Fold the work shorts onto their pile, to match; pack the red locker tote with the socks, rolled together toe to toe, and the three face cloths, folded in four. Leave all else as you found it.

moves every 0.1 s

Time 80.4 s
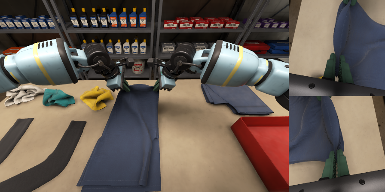C546 R514592351466590528500470595005e596544294 L480592351534590528500529404008e398539293 E500546

R501471495507500500500 L500471494508500501500
R501471495506500500500 L500471495507500500500
R500472495506500500500 L500472495505500500500e494483494
R500472495505500500500 L500471495505500500500
R500471494505500500500e506483495 L500471494505500500500
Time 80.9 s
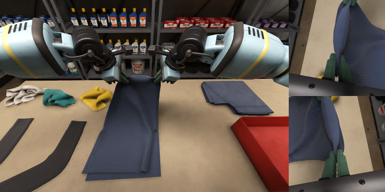C546 R514576349466586538500460592005e600536291 L481576348534586538500540409008e395530290 E500546

R500471494505500500500 L499471494505500500500
R500471495505500500500 L499470495505500500500
R500471495505500500500 L500470495505500500500
R500470496506500500500 L500471496505500501500
R501470496506500500500 L500470496506500500500
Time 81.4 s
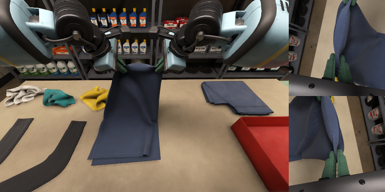C546 R514562346466582545500452588005e602529289 L481562346534583545500548412008e393524287 E500546

R501471497505500500500 L500470496506499500500
R500471498505500500500 L500471498505499500500e500486495
R500470499505500500500 L500470499505500500500e501483494
R500470499505500500500e499484495 L500470499505500500500e500487495
R500470500505500500500 L500470500505500500500e501489496
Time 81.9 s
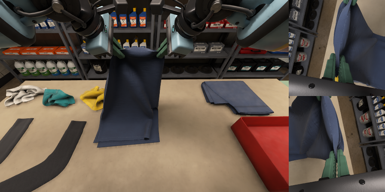C546 R514544345465577553500443582005e602521287 L481544345534577554501557418008e392516284 E500546

R500470501505500499500 L500470501505500501500e502488496
R500471502504500499500 L499471502504500500500e504486496
R500471502504500500500 L500470502504500500500e503488496
R500470503504500501500 L500470502504500500500
R500471503504500500500 L500471503504500500500
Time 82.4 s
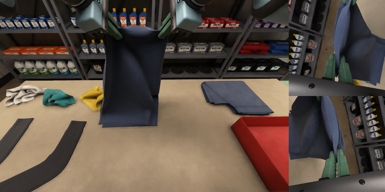C546 R514528346465573559500437578005e600514285 L481529346534573559500563422008e394510282 E500546

R500470504504501500500 L500469504504500500500
R500470505504501500500 L499470504504500500500
R500470505505500500500 L500470505504500500500
R500471506505500500500 L500470506504500500500
R500471507504500500500 L500471506504500500500
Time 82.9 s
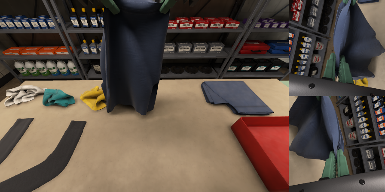C546 R514514348466569564500432574005e596508284 L481514348534570563500567426008e397505282 E500546

R500474506503500500500 L500474506504500500500
R500478505503500500500 L500478505503500500500
R500484504503500500500 L499484504502499500500e505491497
R500489503 L500488503502499500500
R500494502 L500494501
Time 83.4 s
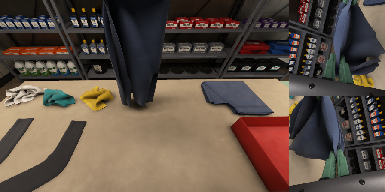C546 R514503351465567566500429571005e593504284 L481504351534566567501571429008e401500281 E500546

L500498500
hold
hold
hold
hold
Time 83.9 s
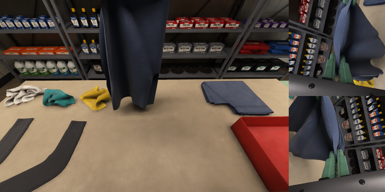C546 R514503351465566566500429571005e592504284 L481503351534566567501571429008e401500281 E500546

hold
hold
hold
hold
hold
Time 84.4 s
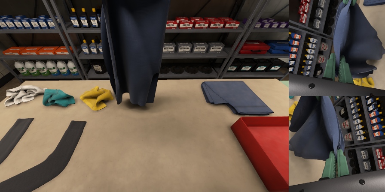C546 R514503351465566566500429571005e592504284 L481504351534566567501571429008e401500281 E500546

hold
hold
hold
hold
hold
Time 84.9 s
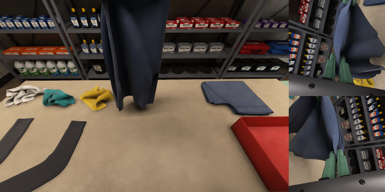C546 R514503351465566566500429571005e592504284 L481504351534566567501571429008e401500281 E500546

hold
hold
hold
hold
hold
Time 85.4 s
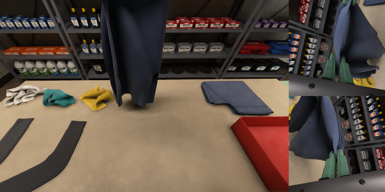C546 R514503351465566566500429571005e592504284 L481504351534566567501571429008e401500281 E500546

hold
hold
hold
hold
hold
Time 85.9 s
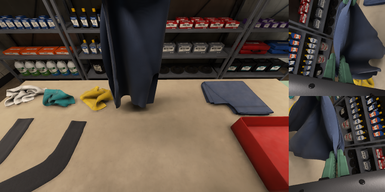C546 R514503351465566566500429571005e592504284 L481504351534566567501571429008e401500281 E500546

hold
hold
hold
hold
hold
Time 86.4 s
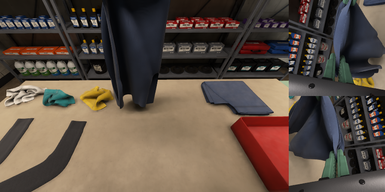C546 R514503351465566566500429571005e592504284 L481504351534566567501571429008e401500281 E500546

hold
hold
hold
hold
hold
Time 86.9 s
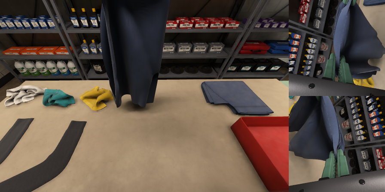C546 R514503351465566566500429571005e592504284 L481504351534566567501571429008e401500281 E500546

hold
hold
hold
hold
hold
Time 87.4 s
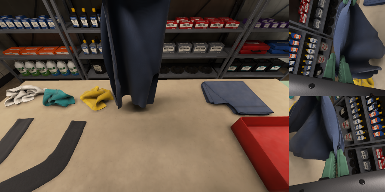C546 R514503351465566566500429571005e592504284 L481504351534566567501571429008e401500281 E500546

hold
hold
B496500500
B487498500
B475495500
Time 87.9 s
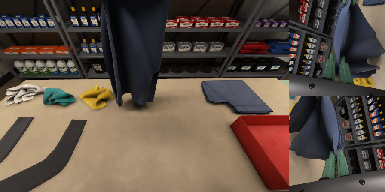C546 R514504351465567566500430571005e593504284 L481504351534567566501570429008e401500281 E500546

B464493501
B454491501
B446490501
R500499498 B440489500
B436488501
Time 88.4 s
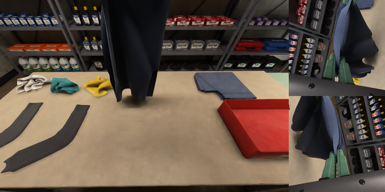C546 R514503351465567566500429571005e592504284 L481504351534566567501571429008e401500280 E500546

B435488501
B436488501
B439489500
B445490501
B452491501
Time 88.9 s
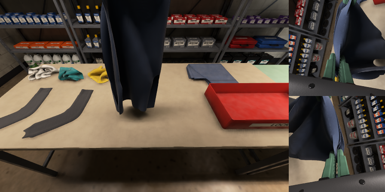C546 R514503351465566566500429571005e592504285 L481503351534566567501571430008e401500281 E500546

B461492501
B472494500
B483497500
hold
hold
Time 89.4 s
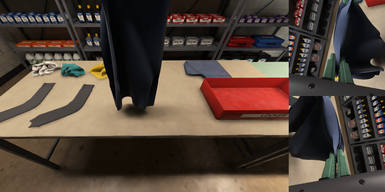C546 R514503351465566566500429571005e592504284 L481503351534566567501571430008e401500281 E500546

hold
hold
hold
hold
hold
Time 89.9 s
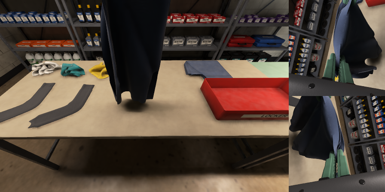C546 R514503351465566566500429571005e592504284 L481503351534566567501571429008e401500281 E500546

hold
hold
hold
hold
E496504
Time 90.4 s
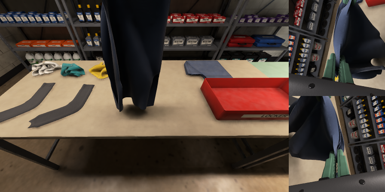C546 R514503351465566566500429571005e592504284 L481504351534566567501571429008e401500281 E500546

L500500500 E489511
R500500500 E486514
hold
hold
hold
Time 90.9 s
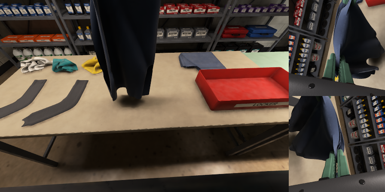C549 R508502352462566564496429571005e590503289 L475503351530566568504571430008e398499276 E497549

hold
hold
hold
hold
hold
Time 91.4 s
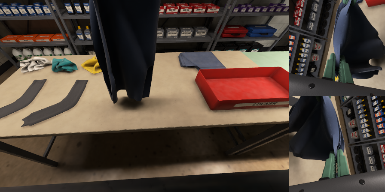C549 R508502352462566564496429571005e589503289 L474503351530566568504571430008e398499276 E497549

R496502497 L495501498
R491504495500500500500 L490503495499500500500
R486507493499500500500 L485506492
R483509491498500500500 L483508491499500500500
R484511491498501499500 L484511492498501500500
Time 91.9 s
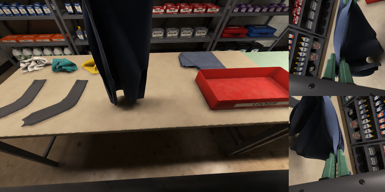C549 R503505350462567563496431572005e587503290 L469505348530567568504570429008e393502274 E497549

R487512492498501499500 L487512492497501500500
R492513494498500500500 L491513494
R496514496498500500500 L495514496498500500500
R503515498 L502515499
R508516500 L507516500
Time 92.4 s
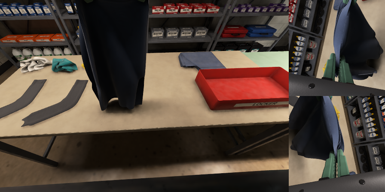C549 R499513347463570561496433574005e586505292 L466514346531570564504567426008e388506273 E497549

R513516501 L513516501
R516515502 L516515502
R517514503 L517513502
R517512503 L517512503
R517510504 L516510504
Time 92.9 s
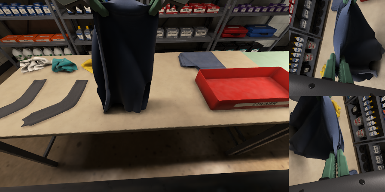C549 R507520348463570561497433574005e594510291 L473521346531570564504567426008e391507277 E497549

R518509505 L517509505e512497507
R519508506 L518508506
R519508507 L519507506
R519507507 L519507506
R519507507 L518507507
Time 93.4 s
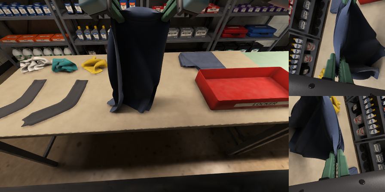C549 R517525351463570561496433574005e602515289 L483525350531570564504567426008e399507281 E497549

R519507506 L518507506
R518507506 L519507506
R518506506e513504493 L518506506
R519507507 L518507506
R519507506 L518507506
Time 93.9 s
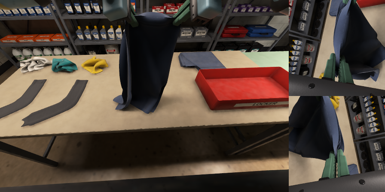C549 R528529355463570561496433574005e609519286 L494530353531570565503567426008e407507286 E497549

R518507506 L518507506
R516506506 L516505505
R513505505 L513504504
R510503503 L509503503
R507501502 L506502502
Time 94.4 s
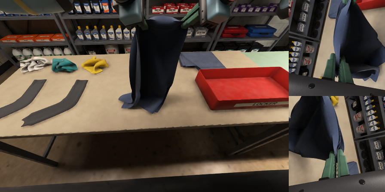C549 R535532357463570561496433574005e613522284 L501532356531570565503567426008e414508289 E497549

R504501502 L503501501
R501500501 L501500500
R500500500
hold
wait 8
R499496500 L499496500500500499500
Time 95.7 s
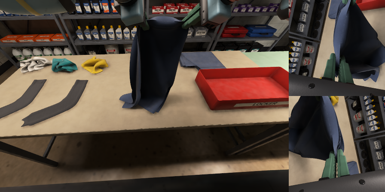C549 R535532357463570561496433574005e614522284 L502532356531570565504567426008e415508289 E497549

R498491499501500499500 L497492499
R496485498501500497500 L495488499500500498500
R494481498501500496500 L494486498500500497500e494494495
R493478498500500496500 L493483498500500496500
R492477498500500496500 L492481498501500496500
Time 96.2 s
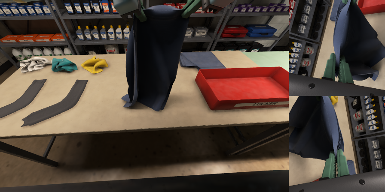C549 R533523357466572561493434574005e609517285 L499525355535568564507567426008e412506287 E497549

R491476498501500496500 L491480498501500496500
R491476498501501496500 L491481497500500496500
R490477498501501496500 L490481497500500496500
R490477498501500496500e483480500 L490481498501500496500
R490477497501500496500 L490482498501500496500
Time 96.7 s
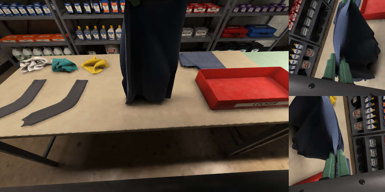C549 R528512356471573562489433574005e601508287 L494516354539565565511567426008e408505284 E497549

R489477497501500496500 L489482498500500496500
R488478498501500495500 L489482498500500496500
R488479498500500495500 L488483498500499496500
R487479498500500496500 L487483497501500496500
R487479497501500496500 L488483497501500496500
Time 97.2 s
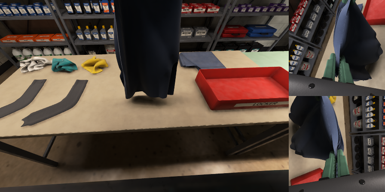C549 R521500355477575562484435574005e589499287 L488507353544562565516566426008e403504282 E497549

R488481498501500496500 L489485498500500496500
R490485498501500497500 L491488498500500497500
R492489499501500498500 L493491499
R495492499 L495494499500500499500
R498496500500500499500 L497496499
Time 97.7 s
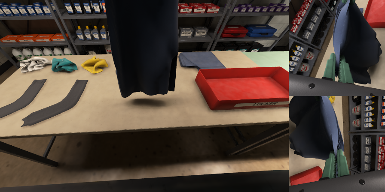C549 R516492354481576562481435573005e581494286 L484501352547560565519565426008e400504280 E497549

hold
hold
hold
hold
hold
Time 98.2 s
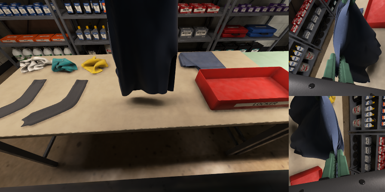C549 R516492354481576562481435573005e580493286 L483501352547560565519565426008e400504280 E497549

hold
hold
hold
hold
hold
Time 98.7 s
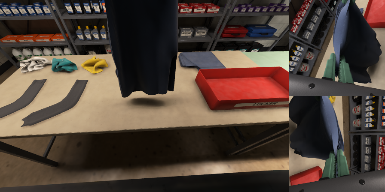C549 R516492354481576562481435573005e580493286 L483501352547560565519565426008e400504280 E497549

hold
hold
hold
hold
hold
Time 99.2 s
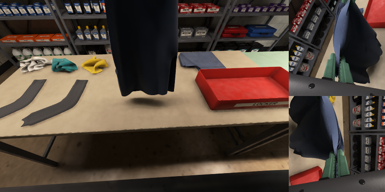C549 R516492354481576562481435574005e580494286 L483501352547560565519565426008e400504280 E497549

hold
hold
hold
hold
hold
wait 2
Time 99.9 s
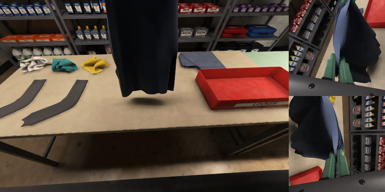C549 R516492354481576562481435574005e580494286 L483501352547560565519565426008e400504280 E497549

B503499500
B511496500
B521491500
B531486501
B541482501
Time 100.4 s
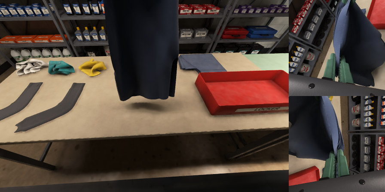C549 R516492354481576562480435573005e581494287 L483501352547559565519565427008e400504281 E497549

R502501503 B549479501
B555476501
B559474501
B561474501
B561474501
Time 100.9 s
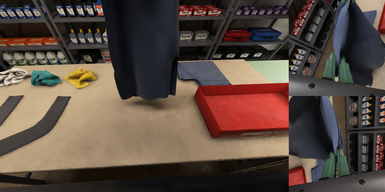C549 R516492354481576562481435574005e579493283 L483501352547560565519565426008e398504277 E497549

B559474502
B555476502
B550478501
B543481500
B535485501
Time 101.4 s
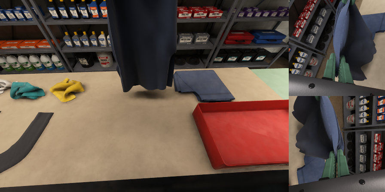C549 R516492354481576562481435574005e579493283 L483501352547560565519565426008e399504277 E497549

B526489501
B515494500
B505498500
B500498500
B499494500
